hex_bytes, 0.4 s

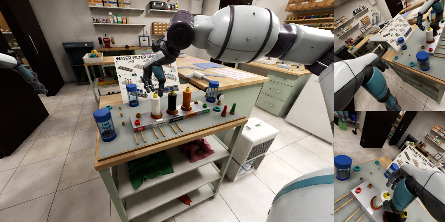R -51 216 524, 0 100 0, -67 0 74, 46, tips 21 25 153, 34 91 155, 9 91 154. L -445 167 344, 1 100 1, -14 1 -99, 119, tips 21 14 152, 30 -130 154, 6 -130 154. Camera 392, 0 52 85, 100 0 0

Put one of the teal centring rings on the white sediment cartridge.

940AA57A57F58076C09B9800800800800800800800800800800801800800800800000800800800800800800800800800
